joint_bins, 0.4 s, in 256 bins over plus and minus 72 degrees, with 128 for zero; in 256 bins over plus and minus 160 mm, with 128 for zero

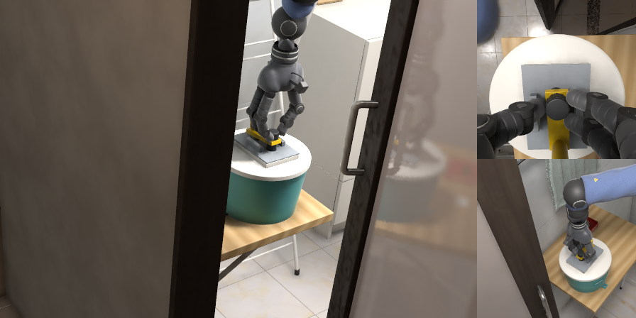R joints 113 41 -115 103 -77 14 144, 774 -272 219, 0 0 -100, 100 10 0, 22, tips 0 -24 177, 15 20 179, -15 20 178. Torso joints 633. Base. Camera 1647 1129 1083, -42 -75 -50, -89 44 10

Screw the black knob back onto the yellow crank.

132 127 122 129 132 131 69 47 128 127 127 128 130 128 128 129 128 128 128 128 128
